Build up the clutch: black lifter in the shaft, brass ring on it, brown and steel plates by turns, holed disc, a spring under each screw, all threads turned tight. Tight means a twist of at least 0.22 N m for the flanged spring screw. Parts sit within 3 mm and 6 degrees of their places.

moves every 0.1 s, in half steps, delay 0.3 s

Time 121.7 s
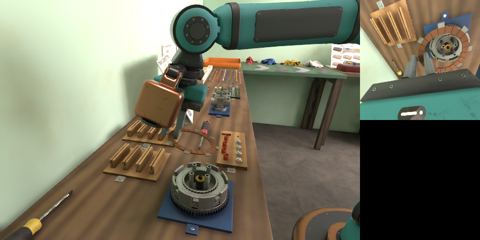C523 R496561360485599499596515477019

R503512499
hold
hold
hold
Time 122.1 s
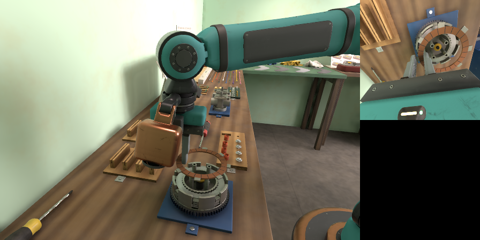C523 R500572353500600501598500478019

R502504501
R502512501
R502524501498500499500
R502532501
R502534501
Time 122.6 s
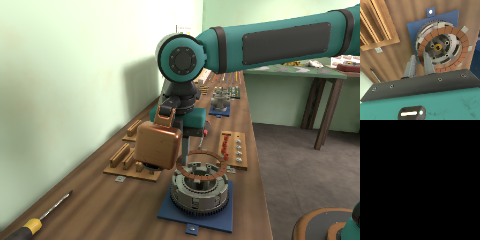C523 R500573353500600501598500478019

R502528501500502500500
R502516501
hold
hold
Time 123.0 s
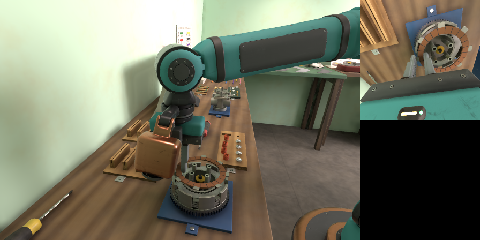C523 R499578353501600500598499478019

hold
R503498502500500500511
hold
hold
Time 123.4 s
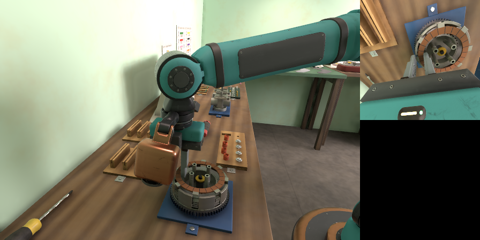C523 R499580353501600500597499477019

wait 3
R502480501
R503464499
R500446496
R501442487500500500506
